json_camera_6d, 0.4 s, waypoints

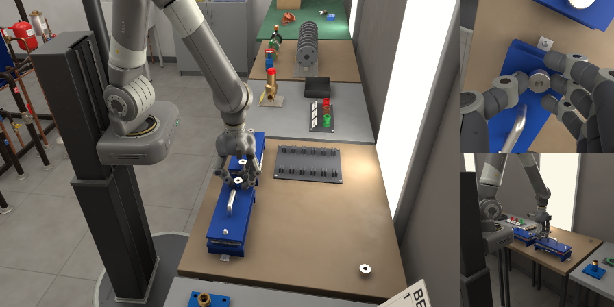R 22 78 1102, 5 82 58, 99 -13 10, 23, tips 0 -22 175, 30 16 176, 0 24 178, -30 17 176. Base. Camera 1647, -5 -82 -58
{"arm": {"position": [0.022, 0.078, 1.102], "rotation": [-0.160, -0.562, 0.811, 0.986, -0.134, 0.101], "gripper": 0.023, "thumb": [0.000, -0.022, 0.175], "index": [0.030, 0.016, 0.176], "middle": [0.000, 0.024, 0.178], "ring": [-0.030, 0.017, 0.176]}, "base": [0.000, 0.000, 0.000]}

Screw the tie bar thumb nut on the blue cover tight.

{"arm": {"position": [0.022, 0.077, 1.103], "rotation": [0.596, -0.483, 0.641, 0.802, 0.307, -0.513], "gripper": 0.008, "thumb": [0.000, -0.015, 0.173], "index": [0.030, 0.015, 0.176], "middle": [0.000, 0.015, 0.176], "ring": [-0.030, 0.016, 0.176]}, "base": [0.000, 0.000, 0.000]}
